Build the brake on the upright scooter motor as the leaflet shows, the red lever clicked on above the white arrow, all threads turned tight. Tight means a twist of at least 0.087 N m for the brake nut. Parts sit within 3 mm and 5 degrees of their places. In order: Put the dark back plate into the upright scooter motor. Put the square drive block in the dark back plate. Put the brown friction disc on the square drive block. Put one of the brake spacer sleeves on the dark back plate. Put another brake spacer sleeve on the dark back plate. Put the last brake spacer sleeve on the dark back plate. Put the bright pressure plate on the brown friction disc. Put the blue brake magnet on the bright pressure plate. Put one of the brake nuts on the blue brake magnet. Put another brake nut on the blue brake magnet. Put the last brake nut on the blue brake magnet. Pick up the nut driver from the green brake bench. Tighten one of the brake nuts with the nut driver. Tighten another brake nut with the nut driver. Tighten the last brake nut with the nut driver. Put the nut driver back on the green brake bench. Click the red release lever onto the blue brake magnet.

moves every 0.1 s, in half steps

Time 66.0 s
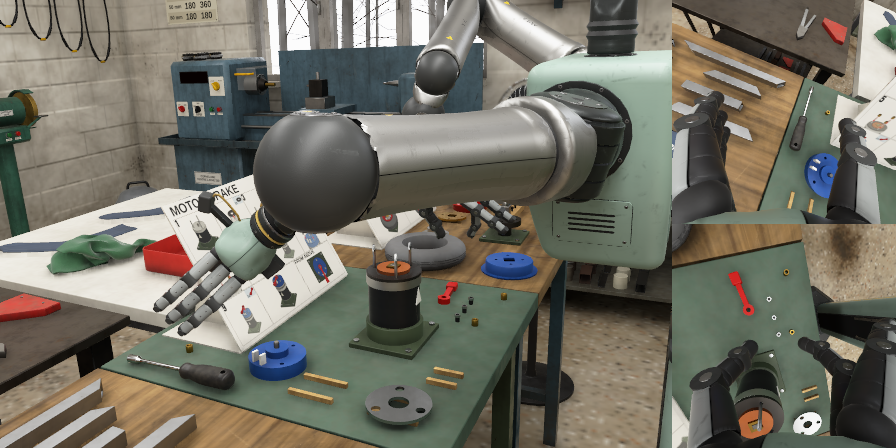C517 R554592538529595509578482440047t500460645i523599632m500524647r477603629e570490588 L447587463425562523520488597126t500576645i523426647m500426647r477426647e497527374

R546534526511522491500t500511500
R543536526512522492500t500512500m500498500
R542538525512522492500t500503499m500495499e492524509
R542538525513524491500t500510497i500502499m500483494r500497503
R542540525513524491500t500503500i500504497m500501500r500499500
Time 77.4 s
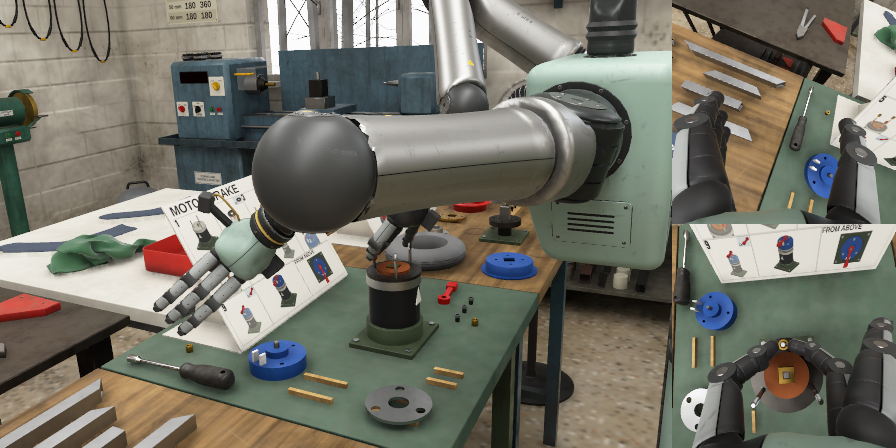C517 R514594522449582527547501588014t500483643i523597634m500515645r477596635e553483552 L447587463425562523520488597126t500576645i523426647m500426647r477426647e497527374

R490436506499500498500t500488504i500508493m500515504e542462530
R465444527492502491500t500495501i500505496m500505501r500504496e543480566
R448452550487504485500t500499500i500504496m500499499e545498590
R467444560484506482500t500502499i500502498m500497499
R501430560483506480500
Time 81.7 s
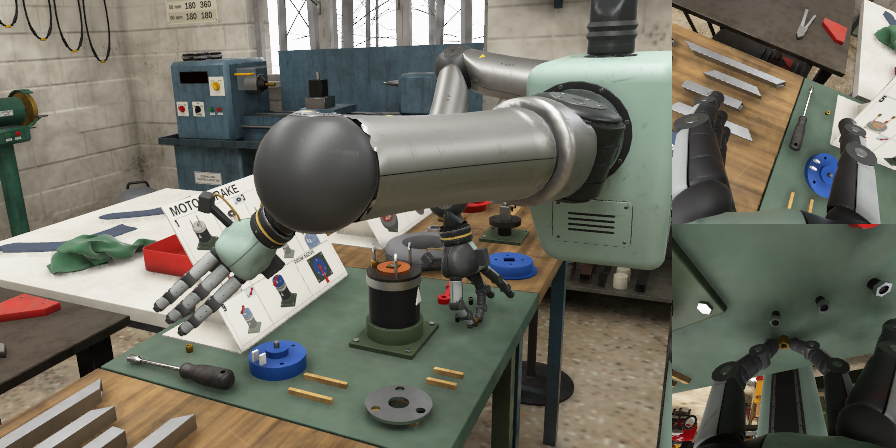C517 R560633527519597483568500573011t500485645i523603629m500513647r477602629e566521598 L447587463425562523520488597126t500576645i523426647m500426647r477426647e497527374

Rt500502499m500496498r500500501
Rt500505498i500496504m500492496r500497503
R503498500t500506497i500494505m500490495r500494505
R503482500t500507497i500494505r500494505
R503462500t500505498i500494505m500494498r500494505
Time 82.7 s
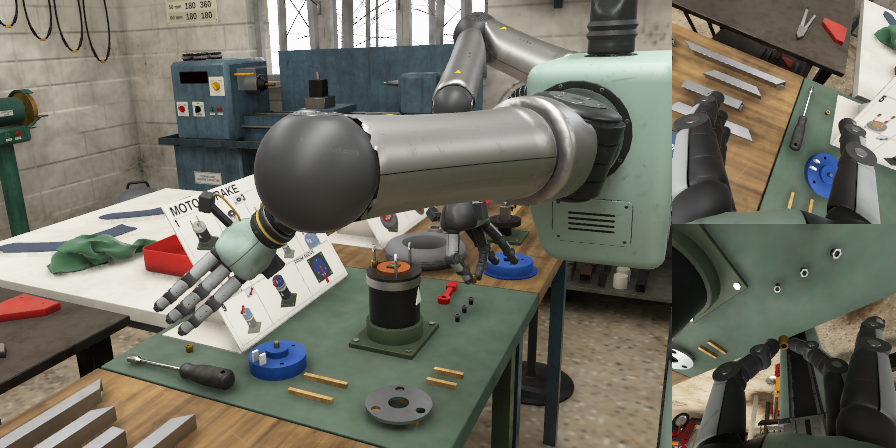C517 R559610527515597480580500560009t500486645i523591639m500512647r477592637e576505601 L447587463425562523520488597126t500576645i523426647m500426647r477426647e497527374

R479400491500530500500t500505498i500503498m500492497r500495503
R470406486500528500500i500501499m500491497r500494504
R459410480500528500500t500506498i500499501m500490496r500494503
R445420473499530498500i500497502r500494503
R433436468499528498500i500496503r500494503e483468470
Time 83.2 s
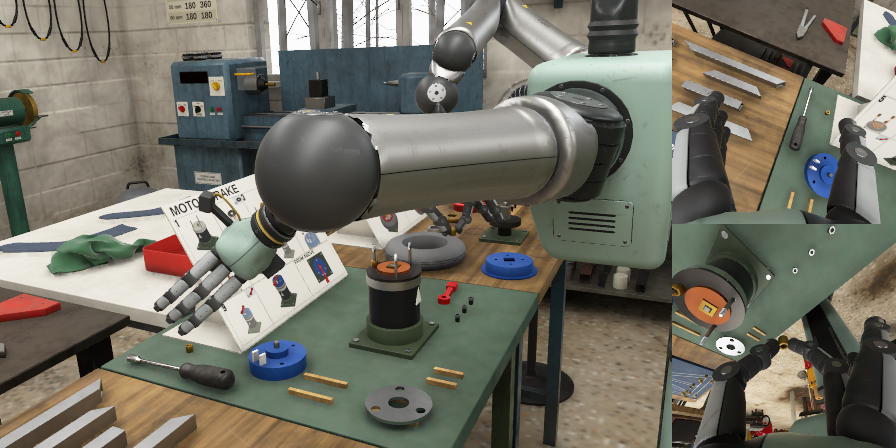C517 R547583521508597477594500533008t500486645i523591639m500511646r477583642e584492598 L447587463425562523520488597126t500576645i523426647m500426647r477426647e497527374

R424460463497528500500r500495503e462480461
R415480459497530500500t500505498i500498501m500492497
R417504461497528500500t500503499i500502499m500495498r500501499
R424522463498526501500i500505497r500506497
R447528474498520501500i500507495r500507496
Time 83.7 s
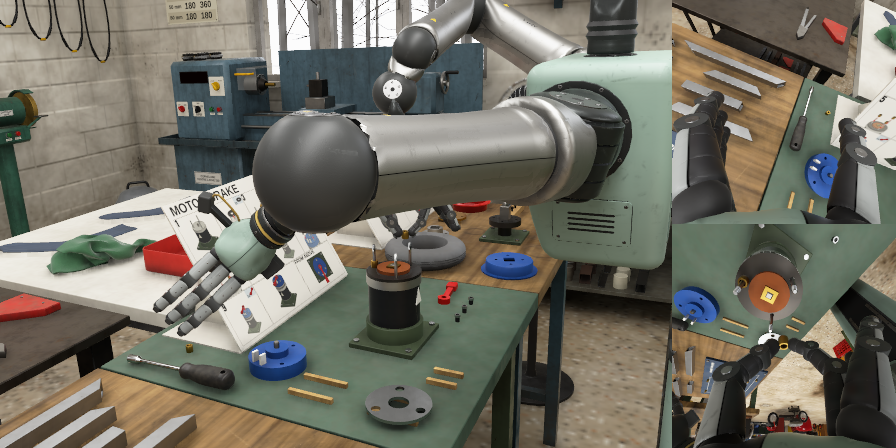C517 R525583510503597474600499508008t500486645i523590639m500512646r477583643e570491588 L446587463425562523520488597126t500576645i523426647m500426647r477426647e497527374

R470526486498514501500t500504499m500493498
R488518495i500502499m500494498
Rt500503499m500495499r500502499
Ri500501499r500503498
Ri500502498m500495498r500503498
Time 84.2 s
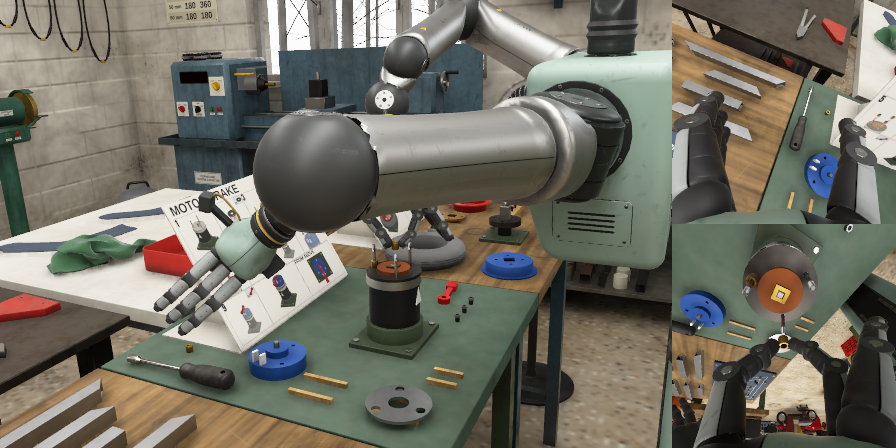C517 R522586509502596473600499504009t500486645i523592638m500512647r477588640e566494586 L447587463425562523520488597126t500576645i523426647m500426647r477426647e497527374

hold
R504504499
R506508500
R506508500
R503502500
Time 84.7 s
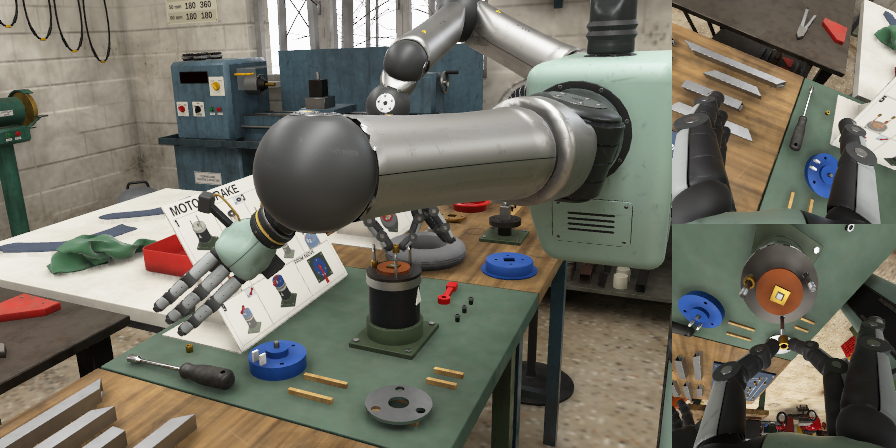C517 R522587509501596473600500504008t500486645i523591639m500512647r477590639e565495586 L447587463425562523520488597126t500576645i523426647m500426647r477426647e497527374

hold
hold
R503504503
R503510503
R503516500
R503520500
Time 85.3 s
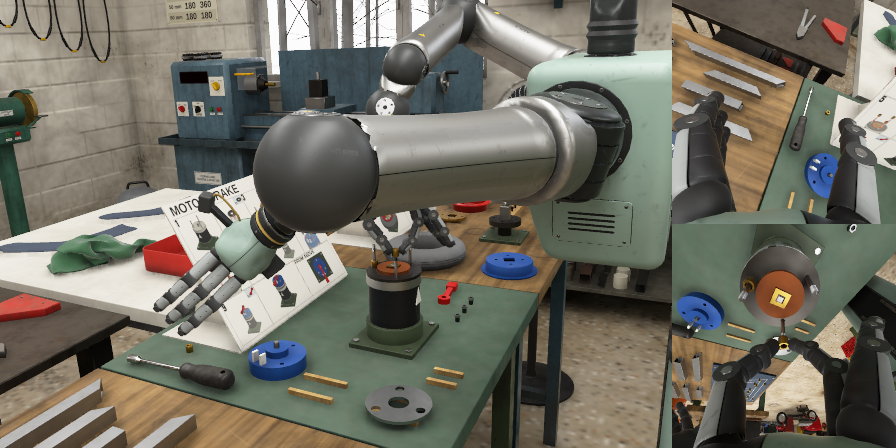C517 R522589509501596473600500504008t500486645i523591639m500512647r477590639e564496586 L447587463425562523520488597126t500576645i523426647m500426647r477426647e497527374

R503526500e490510498
R503532500
R503532500
R503530500
R504516502
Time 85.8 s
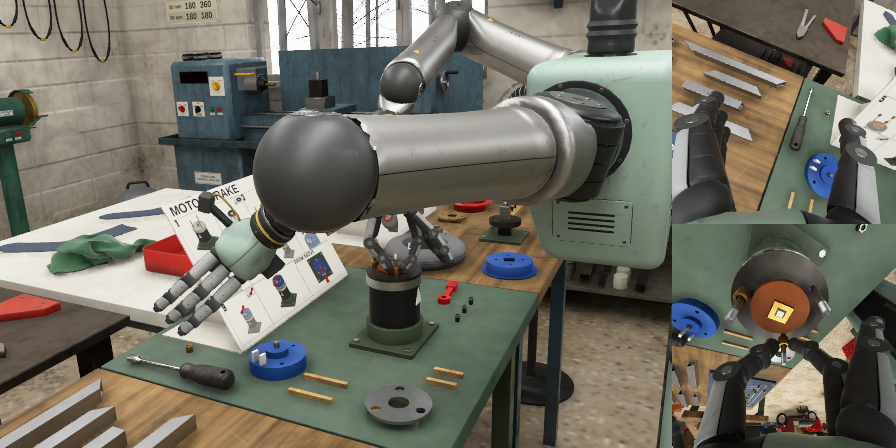C517 R522598509502596473600499504008t500486645i523591639m500512647r477590639e561500586 L447587463425562523520488597126t500576645i523426647m500426647r477426647e497527374

R504504502
hold
hold
R503498500
hold
Li500495498r500495498
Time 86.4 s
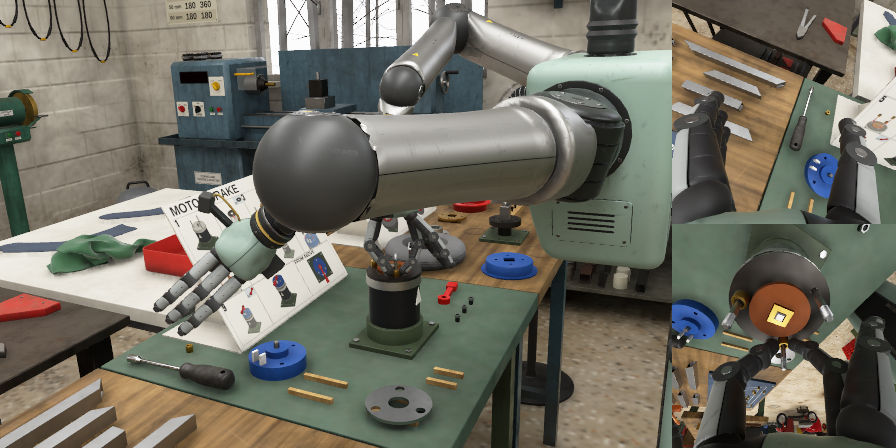C517 R522599509501596473600500504008t500486645i523591639m500512647r477590639e561500586 L447587463425562523520488597126t500576645i523426647m500426647r477426647e497527374

Li500487494r500487494
Li500477487r500477487
hold
Li500485489r500485489
Li500492493r500492493
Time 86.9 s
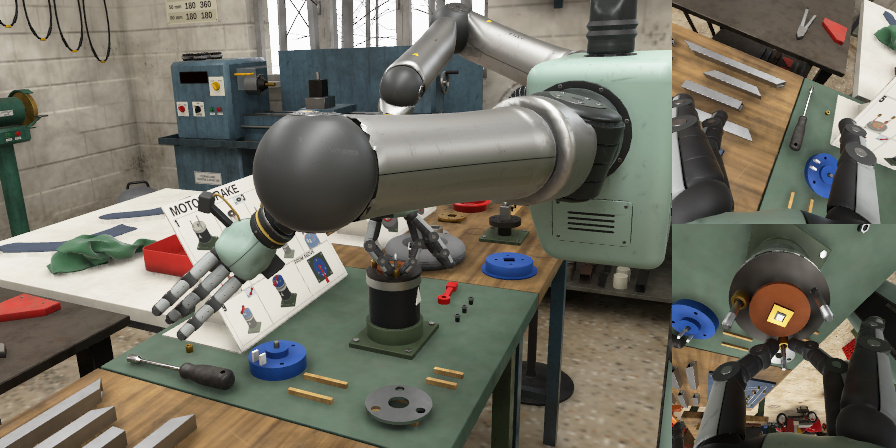C517 R522598509501596473600500504008t500486645i523591639m500512647r477590639e561500586 L447587463425562523520488597126t500576645i523403634m500426647r477402634e497527374

hold
hold
Rt500503499i500504497m500497499r500501500 L501502510503498495500t500498500m500502500
Rt500501500i500502499m500499500 L496510520508494488500t500495500m500505500
Rt500499500i500501500m500501500r500499500 L491516529513488481500t500492500m500508500
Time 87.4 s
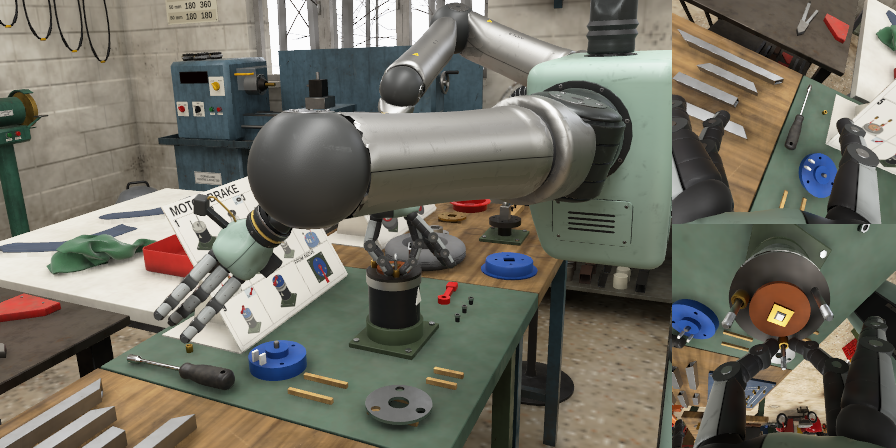C517 R522598509501596473600500504009t500485645i523591639m500512647r477591638e561500586 L446588465427564523517484597126t500573645i523398629m500429647r477398629e496527376

L489520536515486474500t500490500m500510500
Rt500499500m500501500 L488522539516484473500t500490500m500510500
R503496500t500499500 L487522537516482473500t500491500m500510500
R503476500t500497500m500503500r500501500 L487522537515482471500t500493500m500510500e478492539
R504452502t500494500i500505497m500507500r500505497 L486522539515482471500t500494500m500511500
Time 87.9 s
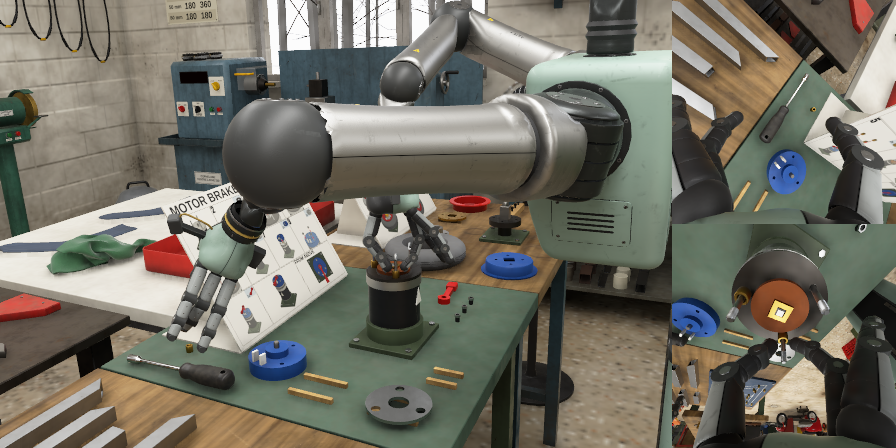C517 R522595509501596473600500504014t500483645i523590639m500515647r477590638e562499586 L441596476443579523493467594095t500559646i523398629m500446647r477398629e489525386

R504438507503502503500i500506495r500509494 L486522539514482473500t500494499m500511500
R503436519506502508500i500506495r500509494 L487522537511482472500t500493499m500511500
R500446550514502517500i500509493r500508494e545452506 L488522539511480472500t500492500m500511500
R499464582522502523500e555456516 L488524539511478472500t500492500m500511500
R499480598525504526500i500505496r500502498e558470522 L487526537511478472500t500491500m500512500
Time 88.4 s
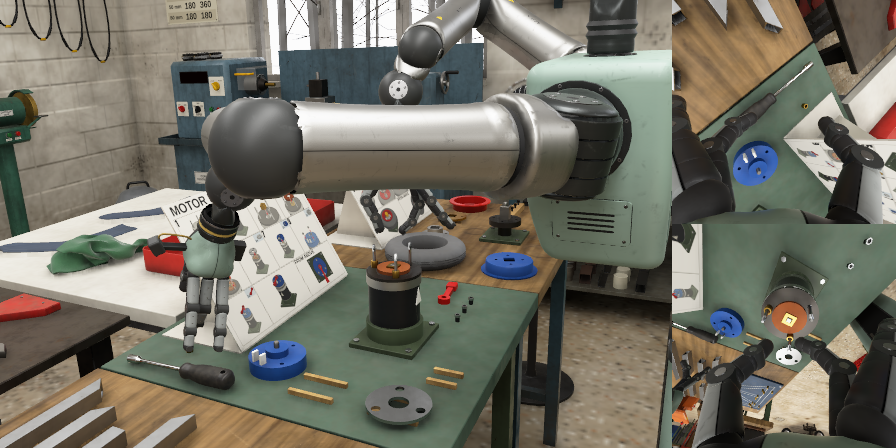C517 R521582522487598486599513502024t500478645i523601630m500520647r477600632e573488588 L437603486461589523465463586069t500549645i523398629m500463647r477398629e483526398

R499492603525504526500r500503497e555482524 L486524539511480472500t500491500m500512500
R499498603525504526500i500501499 L484524537508480472500t500491500m500512500
R499500603526504528500 L484524537506478474500t500491500m500511500
R500504605528504526500 L486526539505476472500t500491500m500506500
R500506602526504528500 L487524537504478473500t500490500m500504500
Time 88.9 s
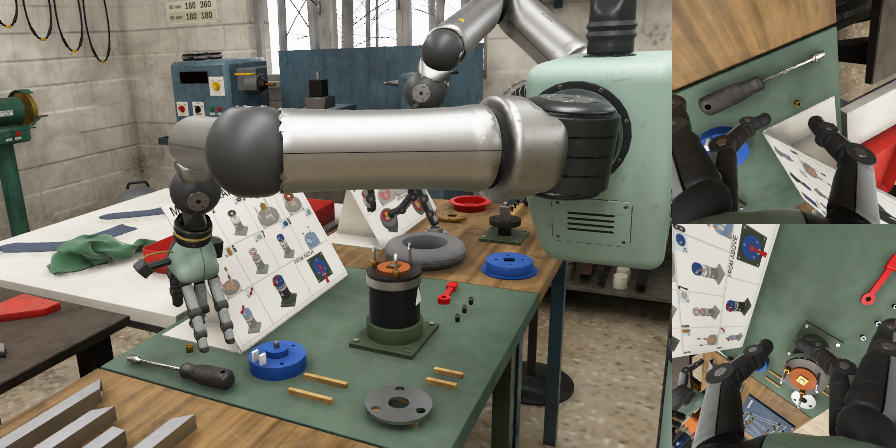C517 R519582548465593507594535504024t500478645i523601630m500520647r477600632e587486597 L433610496479595524442469575043t500538645i523398629m500477647r477398629e479529413

R500508602526504528500e543518532 L486526536504478473500t500489500
R499508601526504528500i500502498e540522532 L486526536504476473500t500488500
R497510602526504528500e542534537 L486528536502476472500t500496499m500506498
R497512602526504528500e546560548 L486530533501476473500t500490497i500503503m500517494r500503503
R498514599525504526500e552584555 L488532532499478474500t500497500i500499500m500499500r500499500
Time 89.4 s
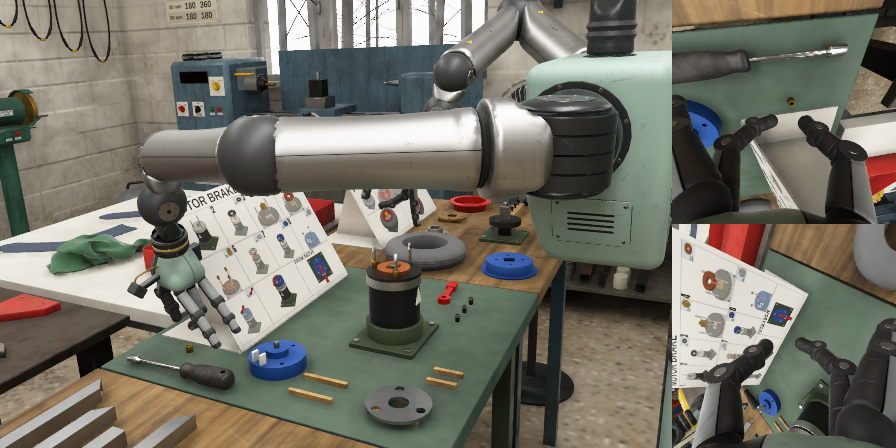C517 R517585579441575530581558513025t500478645i523601631m500520647r477600632e600496607 L429619506502597523419488557018t500524644i523399630m500488644r477399630e478534434

R498512591524502525500e562598555 L491530529498478476500t500497499m500499500
R501510572518502521500e558580537 L494524521497482481500t500499501m500491503e529518620
R502508551513504515500e545554522 L496514511498488488500e531518602
R501502523506502508500 Le521512558
R500498503503500503500 L500498497502498499500e509506526
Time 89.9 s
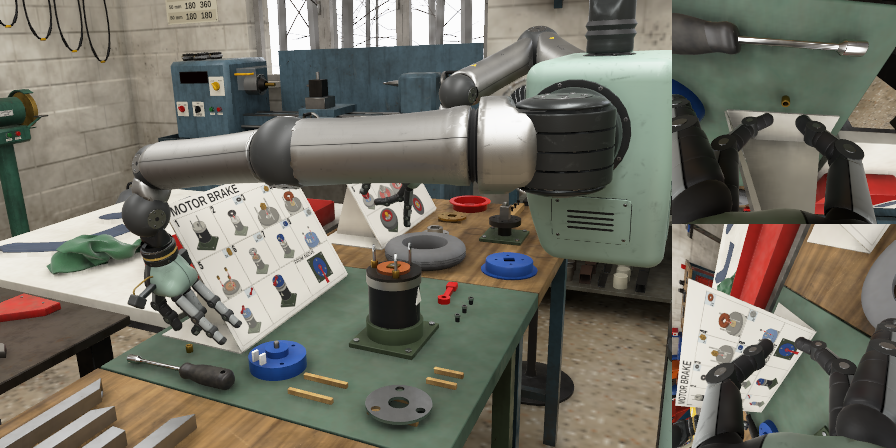C517 R517587595433562539573566519025t500478645i523601631m500520647r477600632e614513616 L427624511512597523412500548025t500523645i523399630m500480647r477399630e483538459

hold
hold
hold
hold
hold
